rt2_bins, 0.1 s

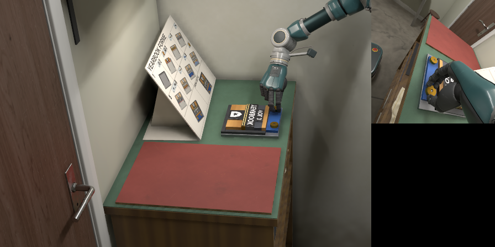R 364 -436 37, 3 6 -100, 38 92 7, 15, tips 11 32 124, 25 59 125, 7 64 125, -10 43 56, -22 42 51. Base. Camera 476 1349 1096, 9 -85 -52, -99 -6 -9

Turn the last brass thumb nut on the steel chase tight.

0 128 128 128 128 128 112 254 129 128 128 128 128 128 128 128 128 128 128 128 128 128 128 128 128 128
